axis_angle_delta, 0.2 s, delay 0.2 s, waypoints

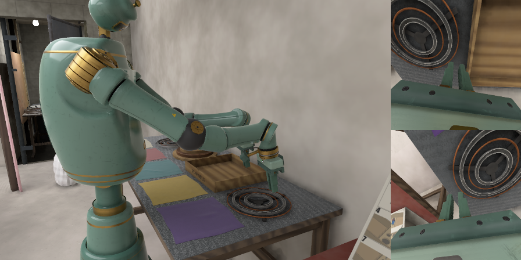R 598 -143 127, 19 1 -98, -8 100 0, 12. L 578 108 128, 18 2 -98, -9 100 0, 13. Base. Camera 223 -1004 540, 11 97 -22, 99 -12 -1

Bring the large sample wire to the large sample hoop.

right position: -0.1 0.0 -2.0
left position: 0.0 0.0 -2.0; rotation: 0.66 -0.66 0.35 0.1
base: 0.0 -0.1 0.0
